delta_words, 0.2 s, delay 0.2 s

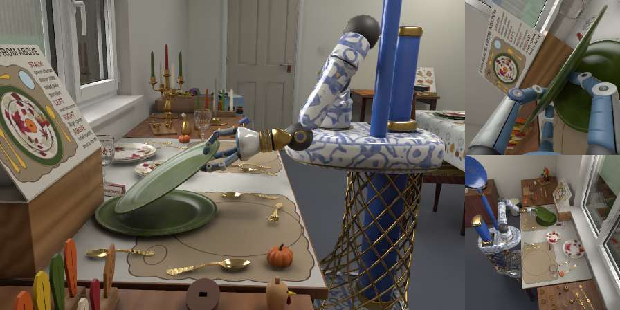R -71 264 1067, -99 15 1, 15 99 0, 61, tips 0 8 135, 42 33 147, -37 38 147. Base. Camera 457, 0 25 97, 100 -2 0

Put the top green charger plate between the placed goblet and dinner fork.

R right 30 up 28 near 1 tipleft 3 close 15t500517479i497479499m500478501 B500500500
